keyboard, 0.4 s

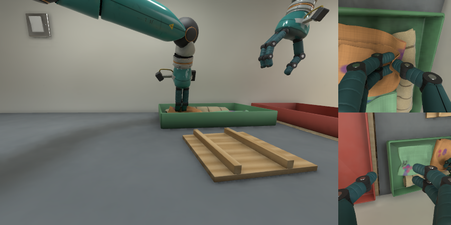R 336 -66 448, -27 96 -2, -96 -27 -10, 59, tips 0 -39 146, 12 38 147, -12 38 147. L 39 68 504, -1 91 43, -4 -43 90, 0, tips 0 4 142, 12 -8 145, -12 -8 145. Base. Head 0 10. Camera 112, 0 18 98, 100 0 0

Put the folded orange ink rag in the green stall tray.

L> a3 r7 s2 thumb 0 -1 0
